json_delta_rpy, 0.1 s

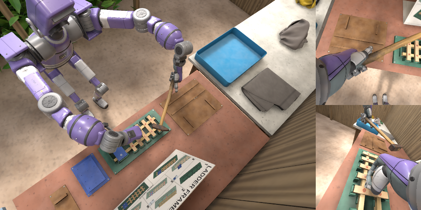R 687 -70 850, -13 5 -99, 38 93 0, 0, tips 17 39 106, 19 50 108, 7 44 65, -10 42 57. L 629 258 906, -45 -55 -70, -72 -25 65, 0, tips 64 -97 79, 22 -39 63, 6 -41 53, -12 -40 47. Base. Camera 902 -226 1770, -23 37 -90, 75 65 8

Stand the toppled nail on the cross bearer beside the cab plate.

{"right": {"position": {"x": 0.1, "y": 0.0, "z": 2.8}}}
